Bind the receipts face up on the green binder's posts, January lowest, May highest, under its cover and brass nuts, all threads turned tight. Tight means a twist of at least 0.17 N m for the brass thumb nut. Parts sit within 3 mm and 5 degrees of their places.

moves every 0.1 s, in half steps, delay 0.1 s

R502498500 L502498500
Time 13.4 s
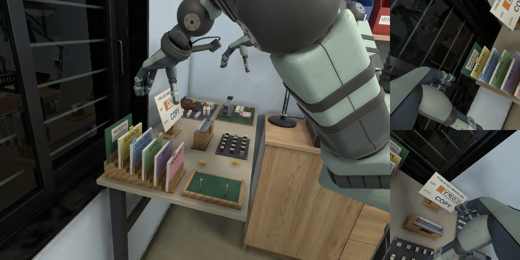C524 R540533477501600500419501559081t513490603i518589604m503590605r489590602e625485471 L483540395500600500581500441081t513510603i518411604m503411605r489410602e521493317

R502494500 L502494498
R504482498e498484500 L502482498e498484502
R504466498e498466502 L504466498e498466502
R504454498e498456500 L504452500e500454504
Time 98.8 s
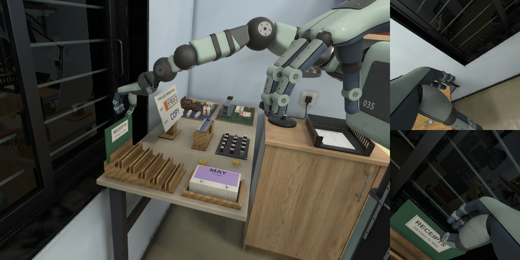C524 R448570440478597504407477530018t513524604i518555605m503554605r489555602e548504442 L533516316500600500599500515081t513510603i518411604m503411605r489410602e615469288

R498498502502498502500
hold
hold
hold
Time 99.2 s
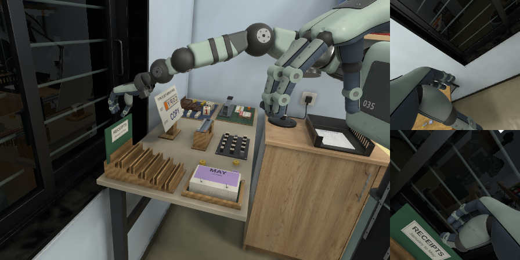C524 R445570439475597507407474526018t513524604i518555605m503554605r489555602e548507440 L533516316500600500599500515081t513510603i518411604m503411605r489410602e615469288

hold
R506500502
R508500504
hold
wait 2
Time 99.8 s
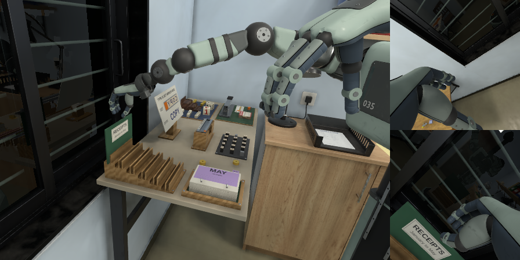C524 R446570440475597507407474526018t513524604i518555605m503554605r489555602e548506441 L533516316500600500599500515081t513510603i518411604m503411605r489410602e615469288

R504510500
R504522500
R504530500
R504528500
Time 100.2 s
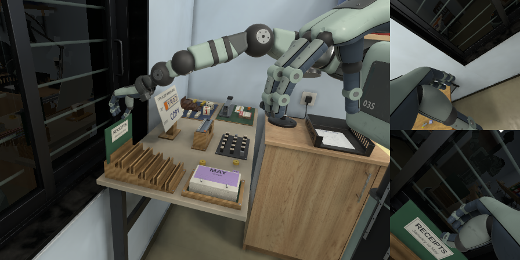C524 R446573440475597507407474526018t513524604i518555605m503554605r489555602e547508441 L533516316500600500599500515081t513510603i518411604m503411605r489410602e615469288

R504528500
R504522502
R506512502
R504502502
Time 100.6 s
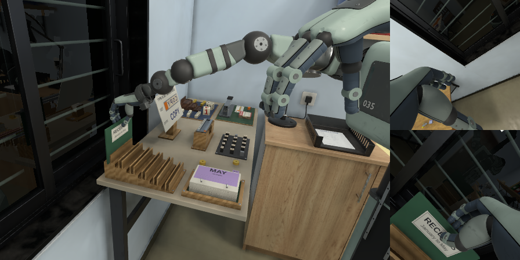C524 R446579440475597507407474526018t513524604i518555605m503554605r489555602e547512440 L533516316500600500599500515081t513510603i518411604m503411605r489410602e615469288

hold
Rt500502500i500498500m500499500r500498500
Rt500505500i500495500m500496500r500495500
Rm500496500r500495500
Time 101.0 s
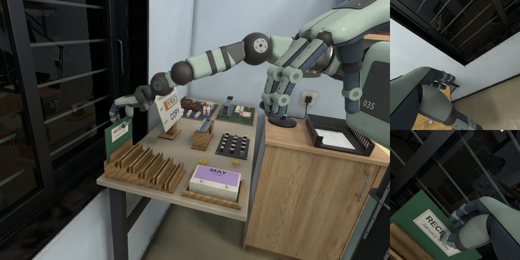C524 R446580440475597507407474526017t513525604i518554605m503554605r489555602e547513440 L533516316500600500599500515081t513510603i518411604m503411605r489410602e615469288

Rt500505500i500495500m500495500r500495500
Rt500505500i500495500m500495500r500495500
Rt500504500i500495500m500495500r500495500
Rt500505500i500494500m500495500r500495500
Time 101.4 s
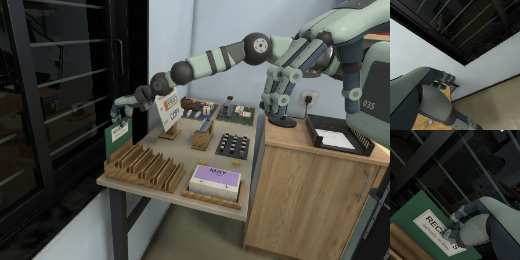C524 R446580440475597507407474526005t513531605i518548606m503548605r489548602e547513440 L533516316500600500599500515081t513510603i518411604m503411605r489410602e615469288

Rt500500499i500495500m500495500r500499500
Rt500505498i500497498m500500499r500498499
Rt501513495i499495497m501499498r500497499
Rt502519493i499492496m501497498
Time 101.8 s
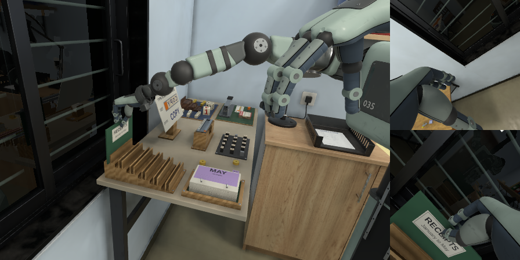C524 R446579440475597507407474526002t513531605i518544606m503545606r489546603e547513440 L533516316500600500599500515081t513510603i518411604m503411605r489410602e615469288

Rr501497499
R506494500500502502500i500491496m500496498r501496498
R504480500t502516494
R504462502
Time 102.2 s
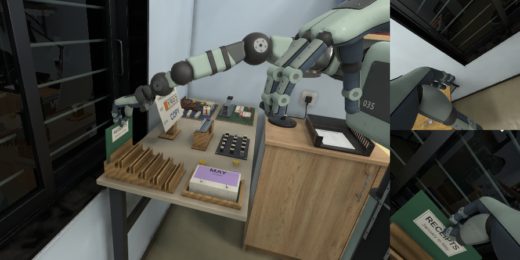C524 R446579440475597507407474526000t513533604i518545605m504546605r489546603e547513440 L533516316500600500599500515081t513510603i518411604m503411605r489410602e615469288

R510438503498502498500
R520428503492504496500
R536448506484512493500
R552480511477518489500
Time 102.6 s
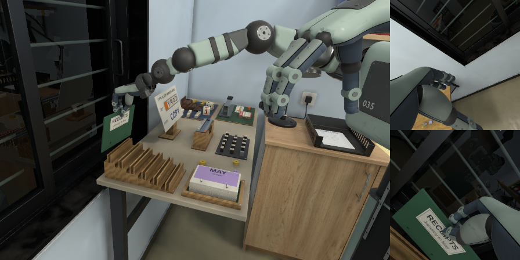C524 R447569439476597505407476528000t513533604i519545605m503545604r489544602e548503442 L533516316500600500599500515081t513510603i518411604m503411605r489410602e615469288

R555504511473518485500
R555514511471518484500
R558518509471520484500t501516493i498490496r500499500
R558518509471520484500
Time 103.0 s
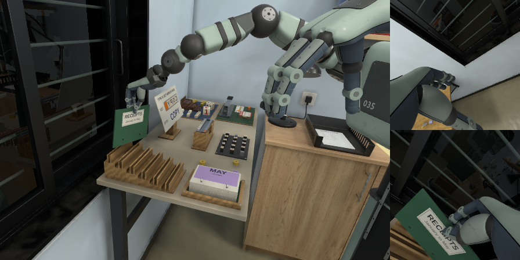C524 R458568441485598489410492544000t513533604i519545605m503545604r490544602e551494451 L533516316500600500599500515081t513510603i518411604m503411605r489410602e615469288

R558518509471520484500
R559520511471520484500
R558518509471518484500e513504557
R558520509471518484500
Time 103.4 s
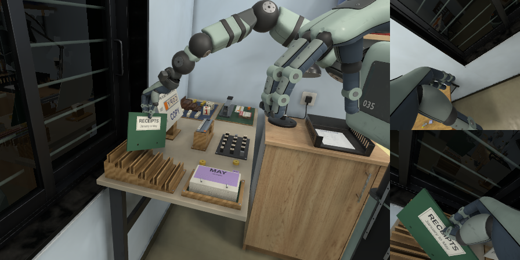C524 R471572442493595469418512557000t513534604i517546605m503545604r489544602e554490462 L533516316500600500599500515081t513510603i518411604m503411605r489410602e615469288

R557520511473520485500
R558520509473520487500
R558520509471518486500
R558520509471518484500
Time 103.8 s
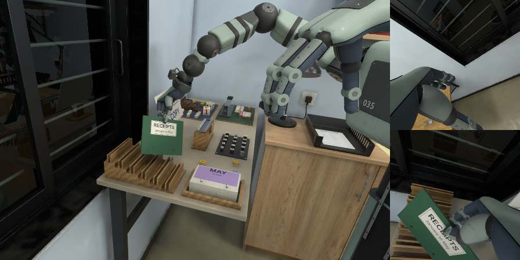C524 R483576443497587451430533563000t513534604i517546605m503545604r489544602e559491474 L533516316500600500599500515081t513510603i518411604m503411605r489410602e615469288

R558522509471520484500
R558522507473520485500
R558524507473518485500
R558524507471518486500
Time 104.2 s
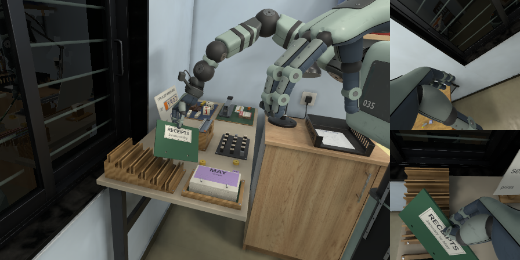C524 R495581444497575434444554563000t513534604i517546605m503545604r489544602e564495486 L533516316500600500599500515081t513510603i518411604m503411605r489410602e615469288

R558526505471520486500
R560526505471520484500t500515494i500489495m500497499r500498499
R560528503471518484500
R558530501471518484500
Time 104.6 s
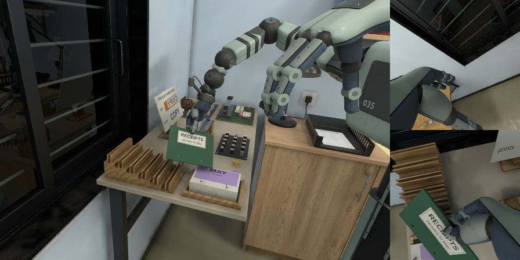C524 R507586445494559420460572556000t513534604i518546605m503545604r489544602e572502498 L533516316500600500599500515081t513510603i518411604m503411605r489410602e615469288

R556532501473518485500
R556534501473520487500
R558534499471520486500
R558536499471518486500
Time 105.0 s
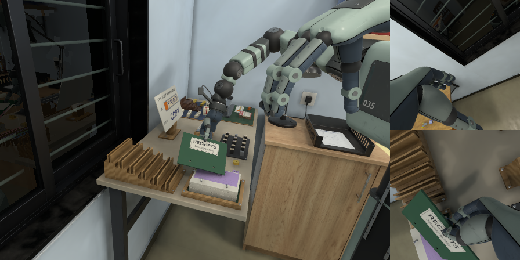C524 R519593445487542410475586544000t513533604i519545605m503545604r489543602e581510506 L533516316500600500599500515081t513510603i518411604m503411605r489410602e615469288

R558536497473518487500
R556536497473518485500
R544528496479514489500
R530520498484510493500
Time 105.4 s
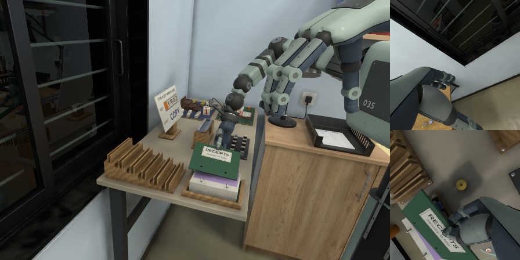C524 R530600444478525406491596527000t513533604i519545605m503545604r489543602e589517511 L533516316500600500599500515081t513510603i518411604m503411605r489410602e615469288

R518508497492506496500
R508502498
hold
hold
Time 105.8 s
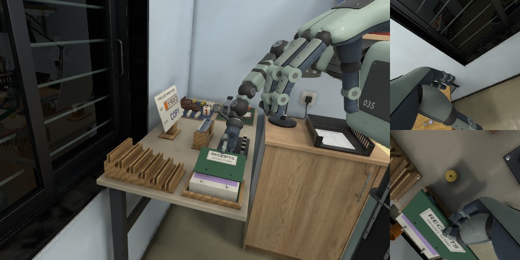C524 R534603444473519406496598521000t513533604i519545605m503545604r489543602e591519512 L533516316500600500599500515081t513510603i518411604m503411605r489410602e615469288

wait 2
R500496498
hold
R500498498
hold
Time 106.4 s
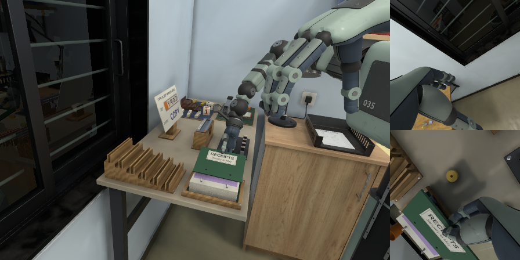C524 R534603443474519405495598521000t513533604i519545605m503545604r489543602e591519512 L533516316500600500599500515081t513510603i518411604m503411605r489410602e615469288

hold
R500496492492502502500t500517493i498490496m501498499
R499494482486504503500
R497494474484504503500
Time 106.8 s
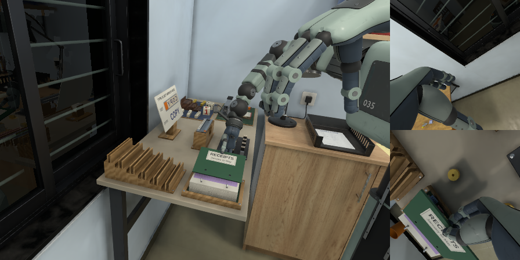C524 R534602442472515405495598517000t513533604i518545605m504545604r489543602e591519512 L533516316500600500599500515081t513510603i518411604m503411605r489410602e615469288

R496494470484502503500
R494498464490502501500
R494500464
R494500464
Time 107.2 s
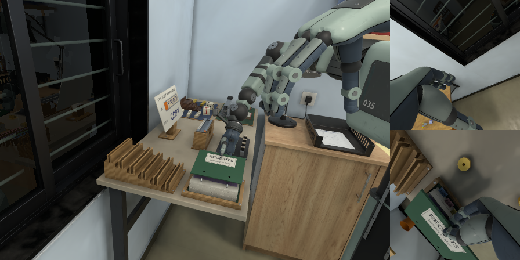C524 R532602435470507405494599509000t513533604i517545605m504545604r489543602e587521510 L533516316500600500599500515081t513510603i518411604m503411605r489410602e615469288

R493500472
R499500484
R500498494
R502498498
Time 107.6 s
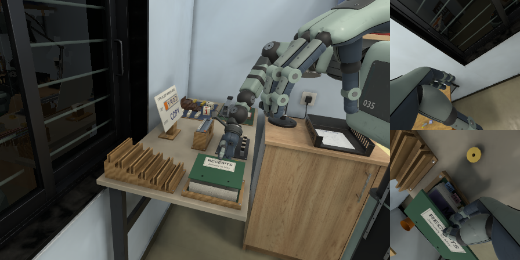C524 R531602430470507405494599509000t513533604i517545605m504545604r489543602e582521507 L532516316500600500599500515081t513510603i518411604m503411605r489410602e615469288

hold
hold
R502500500498500502500
R502504502496500502500
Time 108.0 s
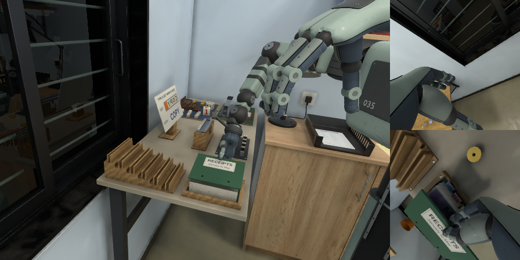C524 R531602430470507405494599509000t513533604i517545605m504545604r489543602e582521507 L533516316500600500599500515081t513510603i518411604m503411605r489410602e615469288

R502506502496500502500
R502506500498502504500
R502504500
R504506500
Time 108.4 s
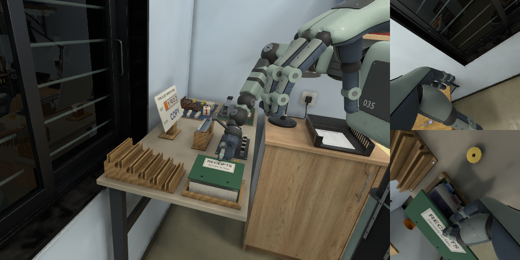C524 R530603431469504405492599507000t513533604i517545605m504545604r489543602e581522507 L533516316500600500599500515081t513510603i518411604m503411605r489410602e615469288

R504508500
R502506498
R500502498504500498500
R502500500508500496500
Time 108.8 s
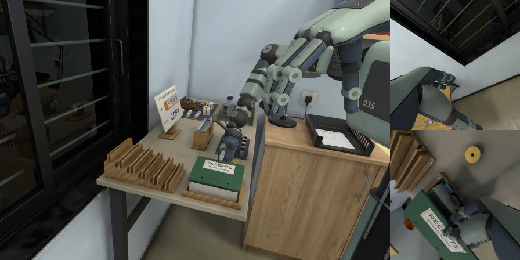C524 R531605431469504405492599507000t513533604i517545605m504545604r489543602e581523506 L533516316500600500599500515081t513510603i518411604m503411605r489410602e615469288

R502496500514500497500
R502494500520500495500
R502492500522500495500
R502492500522500493500
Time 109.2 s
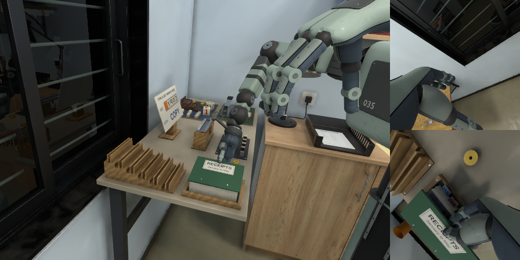C524 R530605431470517406495598519000t513533604i517545605m504545604r489543602e580520506 L533516316500600500599500515081t513510603i518411604m503411605r489410602e615469288

R502494500520500493500e488484493
R502494500520500495500
R502494500518500495500
R502494498514500495500
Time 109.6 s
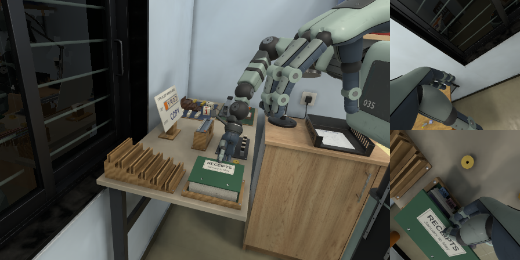C524 R530604431471532410499594534000t513533604i517545605m504545605r489544602e578517504 L533516316500600500599500515081t513510603i518411604m503411605r489410602e615469288

R502496500508500498500
hold
hold
R504498500504500498500t501520491i499487494r501497499
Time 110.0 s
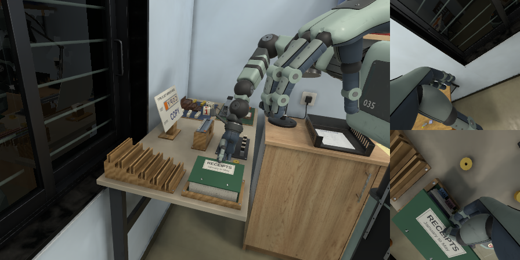C524 R530604431471537412501592538000t513534604i517545605m504545605r489544602e576514503 L533516316500600500599500515081t513510603i518411604m503411605r489410602e615469288

R504498500510500497500t503529483i499481490m500494497r501496498
R502498500514500497500t503531481i499480489m500493496r501495498
R504500500516500497500i500479489m500492496
R504500500514500497500t503530482
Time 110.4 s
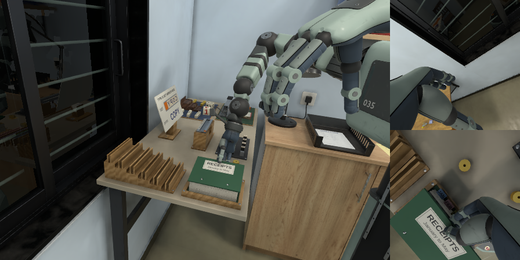C524 R530604431472544415502589545000t513535603i518546605m504545605r489544602e573513501 L533516316500600500599500515081t513510603i518411604m503411605r489410602e615469288

R504498500510500497500t502523488i499483492m500494497r501496498
Rt500508497i500494498m500498499r500498499
Rt500499500i501500500m501500500r500501500
Ri501500500m500501500
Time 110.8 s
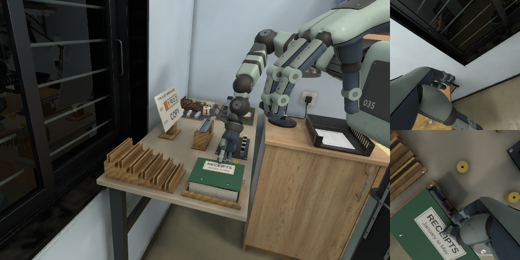C524 R531605431473550418504586551000t513534604i517547606m503546605r489544602e570511498 L533516316500600500599500515081t513510603i518411604m503411605r489410602e615469288

Rt500500499i500501500m500501500r500501500
Rt500500499m500501499r500501500
Rt500498499i500503499m500503499r500503499
Rt500496500i500504499m500504500r500504499
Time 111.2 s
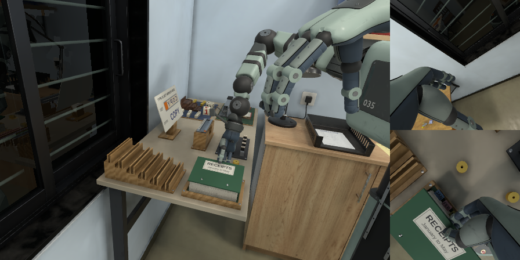C524 R531605431473550418504586551003t513532603i517548606m503548605r489547603e570511498 L533516316500600500599500515081t513510603i518411604m503411605r489410602e615469288

Rt500497500m500503500r500503500
Ri500501500m500501500
hold
hold
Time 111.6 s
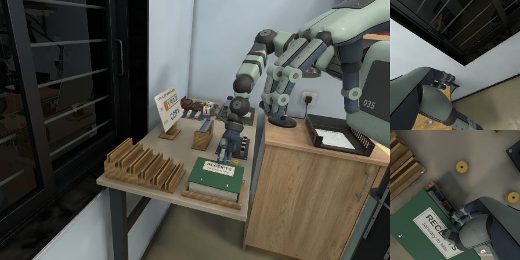C524 R531605431473550418504586551010t513529603i517552605m503551605r489550602e571511498 L533516316500600500599500515081t513510603i518411604m503411605r489410602e615469288

R502498502
R504498508
R507500516
R509500521
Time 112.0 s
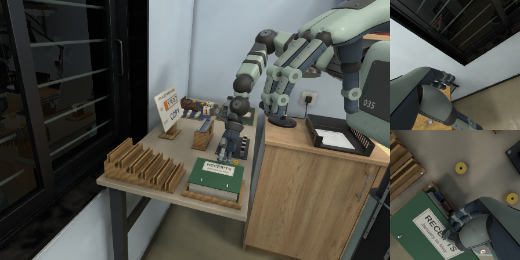C524 R531605432473550418504586551010t513529603i517552605m503551605r489550602e571511499 L533516316500600500599500515081t513510603i518411604m503411605r489410602e615469288

R509496522502500500500t500497501i500503500m500503500r500504500
R509484522510500499500t499492501i500507500m500507500r500508500
R509472522518500495500t499490501i500509500m500509501r501509500
R507462518524500493500i500506500r500507500
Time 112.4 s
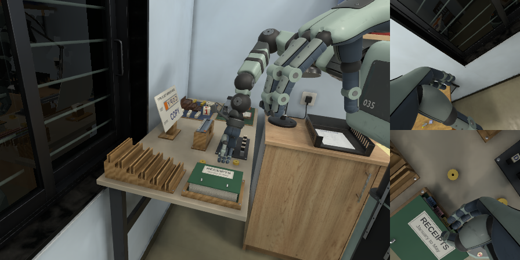C524 R533603437474554420505584555019t513525604i517556605m503555605r489556602e574510501 L533516317500600500599500515081t513510603i518411604m503411605r489410602e615469288

R507458516526500491500t500495500r500504500
R505462512522500493500
R504472508516500495500m500501500
R504486504
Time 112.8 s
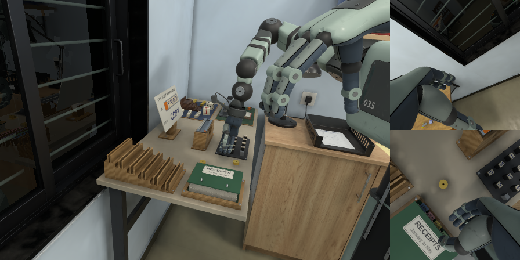C524 R533595441477568430509573568029t512518604i518560605m503560605r489561602e572501498 L533516316500600500599500515081t513510603i518411604m503411605r489410602e615469288

R502496502504500500500
hold
hold
hold
Rt500497501i500504501m500497498r500499499
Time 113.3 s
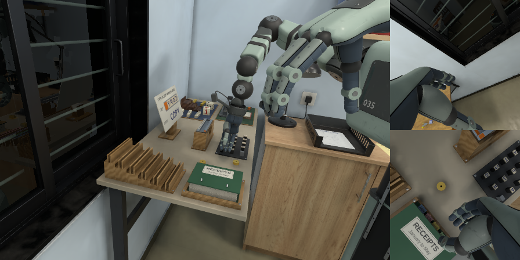C524 R534595441477570432509571570030t512518604i518560605m503561605r489561602e571499496 L533516316500600500599500515081t513510603i518411604m503411605r489410602e615469288

Rt500488502i498514502m500485489r501489494
Rt500479501i496522500m501478474r501477481
Rt501476498i496522497m502481467r502475465
Ri497515497m501491473r503486463
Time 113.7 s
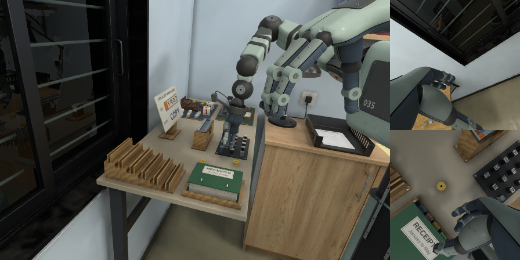C524 R534595441477570432509571570045t512502606i515578607m504541586r489542589e571499496 L533516316500600500599500515081t513510603i518411604m503411605r489410602e615469288

Rt500491498m501497485r501496475
Rr500499491
Rm500500496r500500496
hold
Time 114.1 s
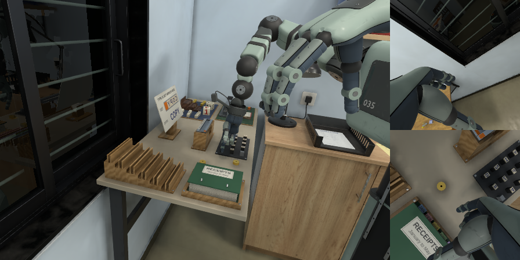C524 R534595441477570432509571570060t513490603i513589604m505536565r492533558e571499496 L533516316500600500599500515081t513510603i518411604m503411605r489410602e615469288

R502498500t500501501i500493502
R500496500506496500500t500505501i500490502
R500494502514490499500t500508501i500488501
R496494502524482499500t500510501i500489500
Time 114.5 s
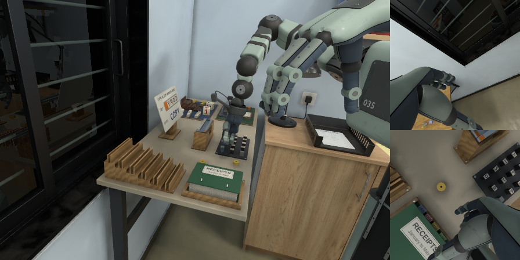C524 R533594442479572434508568572054t512492604i513581606m505536563r492534556e571498495 L533516316500600500599500515081t513510603i518411604m503411605r489410602e615469288

R494492502534476500500t500510501i500490500
R490490501546468500500i500490500
R488488501556460499500t500506499i500490500
R488488503564454499500t500507499i500496500e449476369
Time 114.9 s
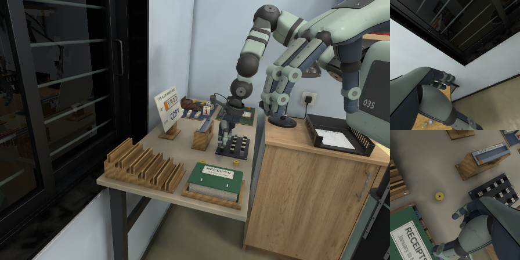C524 R532593443491588454491545589036t512503605i513568606m505536563r492534556e563492482 L533516316500600500599500515081t513510603i518411604m503411605r489410602e615469288

R488488505566448501500t500508500i500497500e459490368
R485490509556436503500t500509500
R483494515540426504500t500505500i500490499m500500499r500500499
R479496523520420505500t500499500i500499500
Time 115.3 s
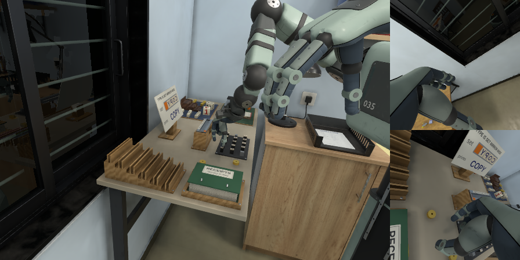C524 R528591445501600494451505587024t513513605i513563606m505536563r492534556e554488456 L533516316500600500599500515081t513510603i518411604m503411605r489410602e615469288

R474500529506416502500t500501500
R476516529500418500500t500503500e527498596
R481532525500422500500r500500501e528500582
R483544519500424500500e521506559
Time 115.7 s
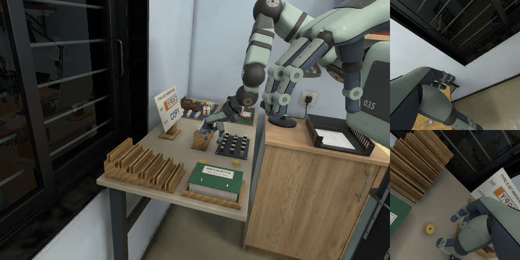C524 R523594451501600500410501544022t513515605i513562606m505536562r492534555e558486466 L533516316500600500599500515081t513510603i518411604m503411605r489410602e615469288

R485554515500426502500e515526559
R487556513498436502500
R491550514498446502500
R495538512500458502500
